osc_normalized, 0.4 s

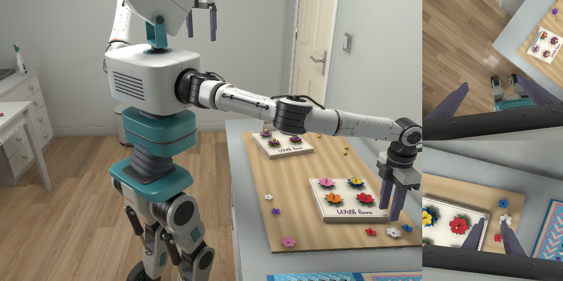R 255 -771 903, 3 -2 -100, -67 -75 0, 42. L 419 135 1280, 0 0 -100, 0 -100 0, 128. Base. Camera -651 -944 1560, 63 62 -46, 69 -73 -3

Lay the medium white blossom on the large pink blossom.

[-0.137, -0.173, -0.116, 0.009, 0.010, 0.071, 0.34, 0.000, 0.000, 0.000, 0.000, 0.000, 0.000, -1.00, 0.000, 0.000, 0.000]
